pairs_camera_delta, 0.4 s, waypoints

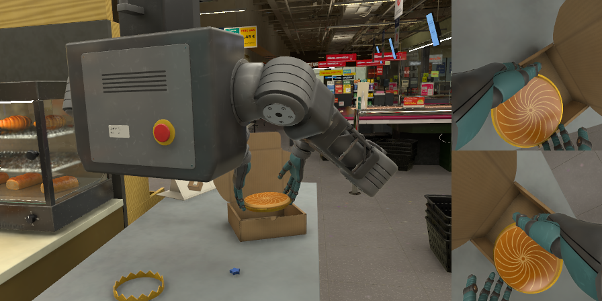R 164 114 1295, -82 57 7, 51 67 54, 33, tips 69 88 87, 33 132 108, 5 141 114, -21 134 109. L 112 121 1284, 75 44 48, 61 -75 -25, 34, tips 69 -87 87, 32 -132 108, 6 -141 114, -21 -133 109. Base. Camera 1344, -4 -98 -17

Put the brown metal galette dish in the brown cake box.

R: position x=-7 y=-3 z=+59 rotation rx=-0.1 ry=+3.2 rz=+1.7 grip=-15 thumb thumb_x=+0 thumb_y=+0 thumb_z=+0 index index_x=+0 index_y=+0 index_z=+0 middle middle_x=-1 middle_y=-9 middle_z=+7 ring ring_x=+1 ring_y=-4 ring_z=+3 | L: position x=+3 y=-7 z=+63 rotation rx=+0.6 ry=+3.9 rz=-0.9 grip=-15 thumb thumb_x=+0 thumb_y=+0 thumb_z=+0 index index_x=-1 index_y=+0 index_z=+0 middle middle_x=-1 middle_y=+11 middle_z=+7 ring ring_x=+2 ring_y=+6 ring_z=+4 | base forward=+0 left=+0 turn_left=+0.0
